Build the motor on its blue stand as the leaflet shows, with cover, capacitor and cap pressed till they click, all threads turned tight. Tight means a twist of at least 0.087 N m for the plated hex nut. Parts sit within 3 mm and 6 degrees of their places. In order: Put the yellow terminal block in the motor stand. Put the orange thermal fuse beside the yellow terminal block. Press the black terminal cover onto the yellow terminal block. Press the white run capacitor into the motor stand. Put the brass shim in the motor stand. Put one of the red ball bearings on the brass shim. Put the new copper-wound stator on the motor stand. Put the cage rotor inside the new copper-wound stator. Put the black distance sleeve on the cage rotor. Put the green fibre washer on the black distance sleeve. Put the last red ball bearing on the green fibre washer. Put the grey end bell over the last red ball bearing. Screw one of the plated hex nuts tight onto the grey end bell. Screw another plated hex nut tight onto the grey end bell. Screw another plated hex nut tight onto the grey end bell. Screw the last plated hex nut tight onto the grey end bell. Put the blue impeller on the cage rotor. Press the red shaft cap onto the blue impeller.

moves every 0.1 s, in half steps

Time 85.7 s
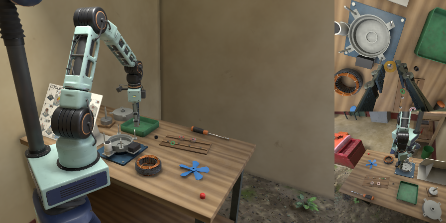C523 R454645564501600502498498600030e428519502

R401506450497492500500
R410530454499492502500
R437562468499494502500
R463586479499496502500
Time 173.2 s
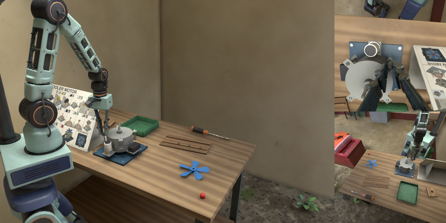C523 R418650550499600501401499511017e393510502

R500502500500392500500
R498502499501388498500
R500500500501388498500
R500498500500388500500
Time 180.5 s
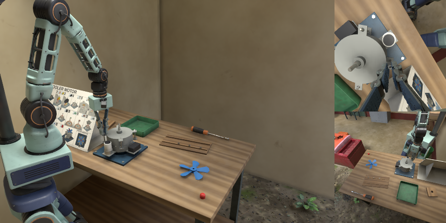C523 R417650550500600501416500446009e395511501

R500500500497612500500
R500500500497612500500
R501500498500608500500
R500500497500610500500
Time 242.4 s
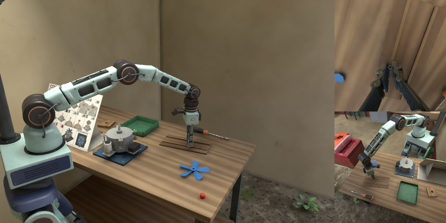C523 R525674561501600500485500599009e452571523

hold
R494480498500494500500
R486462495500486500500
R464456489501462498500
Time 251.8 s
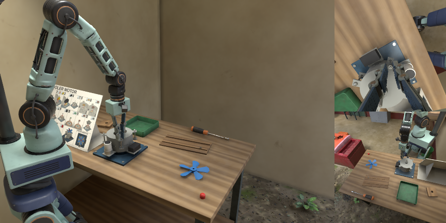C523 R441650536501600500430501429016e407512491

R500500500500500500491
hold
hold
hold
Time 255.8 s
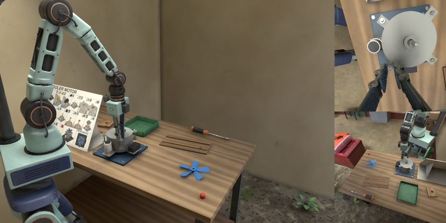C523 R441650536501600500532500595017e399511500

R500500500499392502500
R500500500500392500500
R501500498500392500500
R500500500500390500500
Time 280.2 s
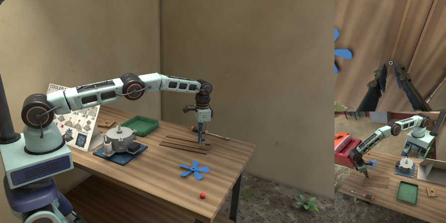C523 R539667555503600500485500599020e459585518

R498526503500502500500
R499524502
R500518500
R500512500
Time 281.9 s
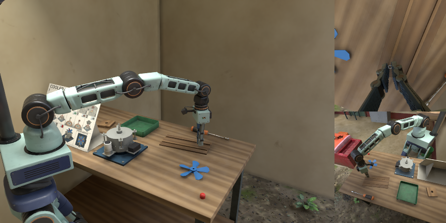C523 R537668556503600501478500598009e458582517

R437456509500446500500
R422458513500432500500
R416464511499426502500e469408475
R413472512499422502500e471422472
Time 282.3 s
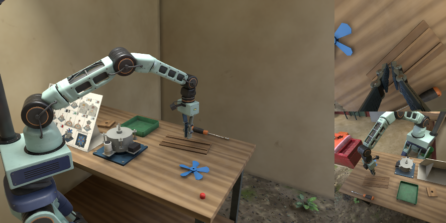C523 R522660558503600501438501578009e452558513

R410474512499420502500
R409474514498420503500
R412476514498420503500
R412478514499422502500
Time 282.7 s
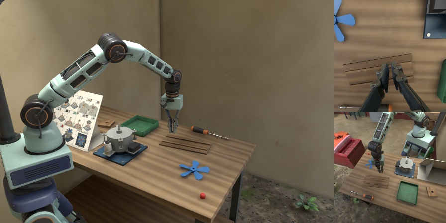C523 R500654562502600501402501521009e444543508

R413478512499422502500
R412478514499420502500
R412480514499420502500
R415482513499422502500
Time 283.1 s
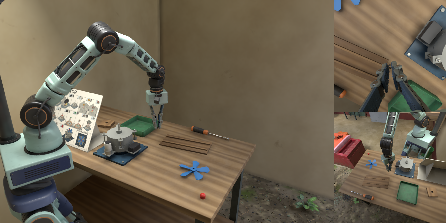C523 R481649565501600501408502462009e437534504

R415482513498422503500
R415484513499424502500
R415484513499422502500e483480483
R415484513499422502500
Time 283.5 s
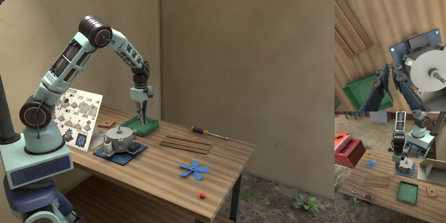C523 R464646567501600501439501421009e432528501

R415486513499422502500
R415488513500422500500
R412488514499422502500
R415492513499424502500
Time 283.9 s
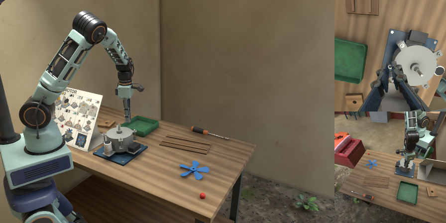C523 R443643571501600500502500400009e428525499

R418496513500426503500
R439508510502442501500
R467524506500468500500
R486526502499488502500
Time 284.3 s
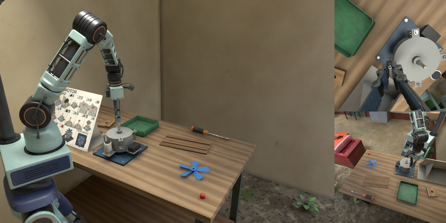C523 R431646573501600500537500407009e427525501

hold
R500502500502500501500
R500500500
R500500500500500500500
R501502498
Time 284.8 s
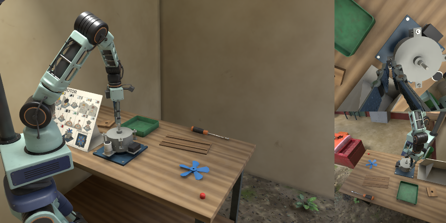C523 R431647573501600500538500407009e428525501

R501506498
R501510498
R500510500
R499510502
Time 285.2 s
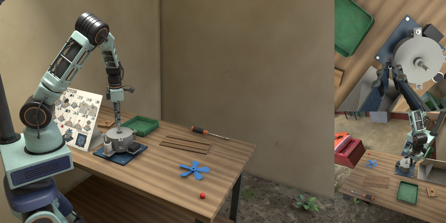C523 R432648572501600500538500407009e429526502

R499512502
R500500500
hold
hold
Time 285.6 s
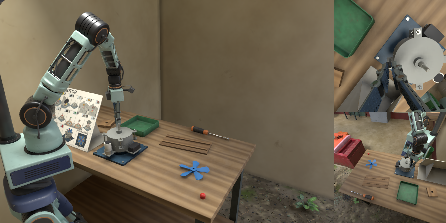C523 R432648572501600500538500407009e429526502

hold
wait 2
R499498502
R499496502
hold
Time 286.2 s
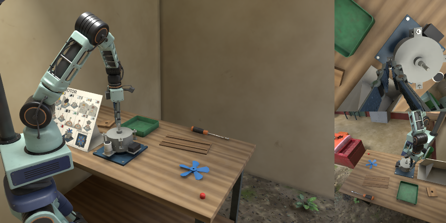C523 R431648573501600500538500407009e429526502

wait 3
R500502500
R500504500
R500508500
R498512499
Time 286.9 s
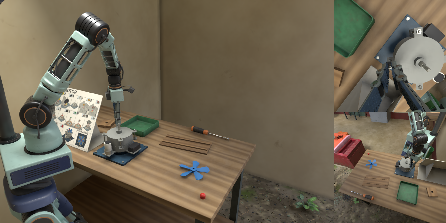C523 R431649572501600500538500407009e429526502

R500512500
R500508500
hold
hold
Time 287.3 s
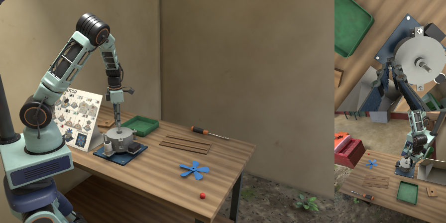C523 R431650572501600500538500407009e429527503

R502502501500546500500
R502502501500594500500
R502502501500610500500
R502500501500610500500
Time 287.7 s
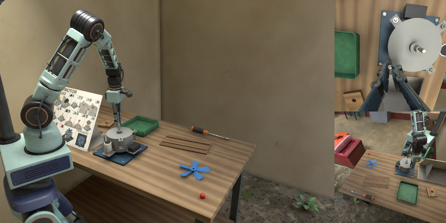C523 R431650573500600500483500401009e424524506

R502500501500610500500
R503500500498612499500
R503500500498610499500
R503500500500610500500
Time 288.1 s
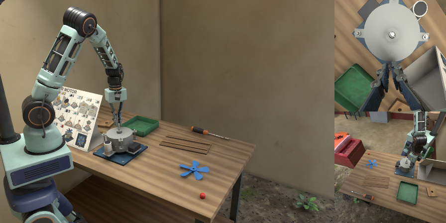C523 R431650573500600500410500456009e417521510

R503500500500610500500
R501500498498610499500
R501500498498608499500
R501500498498610499500
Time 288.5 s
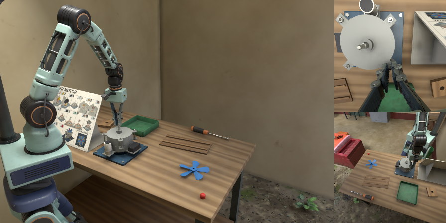C523 R431650573500600500407500537009e410519513

R500500500498610499500
R500500500498610499500e480496511
R500500500501608498500
R500500500501610498500
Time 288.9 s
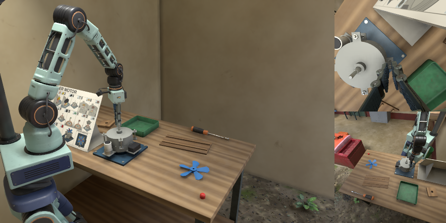C523 R431650573501600501465499593009e406518516

R500500500498612499500
R500500500500610500500
R500500500500610500500
R500500500500610500500
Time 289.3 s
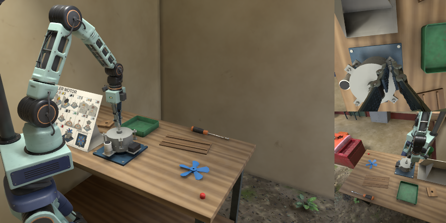C523 R431650573500600500546500589009e400518519

R500500500498610499500
R502500501498612499500
R500500503501610498500
R500500503501602498507
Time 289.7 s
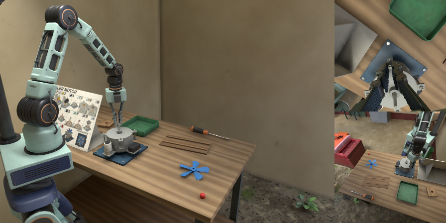C523 R431650573500600500597500525009e395518522

R500500503501564498500
hold
R500500497500502500500
R501500498500492500500
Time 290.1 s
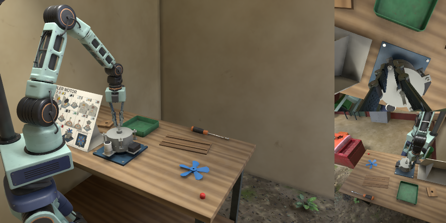C523 R431650573500600501600500507016e394518523

R500500500500454500500
R500500500500412500500
R500500500500392500500
R500502500500388500500
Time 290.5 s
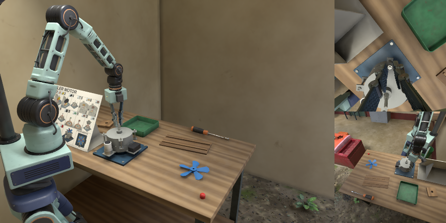C523 R431650573501600501575499566016e397518521

R500500500500390500500
R500500500499390502500e528500485
R500500500499392502500
R500502500500390500500
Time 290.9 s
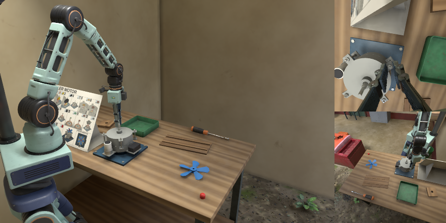C523 R432650573500600500500500600016e402518518

R500500500500388500500
R500500500500390500500
R500500500500390500500
R498502499499392502500
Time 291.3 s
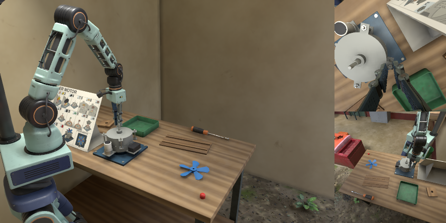C523 R431650573501600500426501567016e407518515

R500500500499390502500
R502500501500390500500
R500500500500390500500
R498500499500392500500e534508480
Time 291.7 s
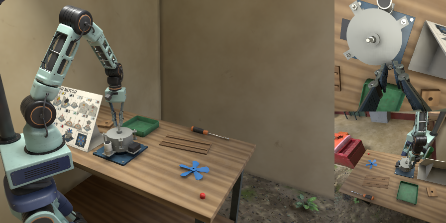C523 R431650573501600500401501490016e412520513

R500500500502390501500
R501500498499390502500
R500502500500388500500
R500502503500398500500
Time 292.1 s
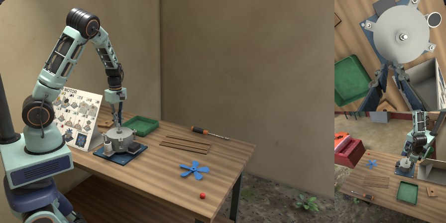C523 R432650573501600500440501420016e420522508

R500500500500436500500
R500500500
R498500499500498500500
R500500500500500500491
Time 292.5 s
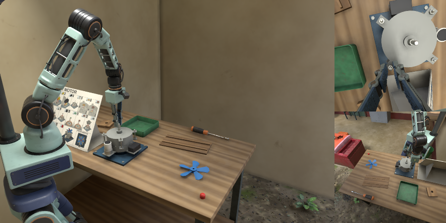C523 R431650573501600500456500410016e422523507

hold
hold
hold
hold
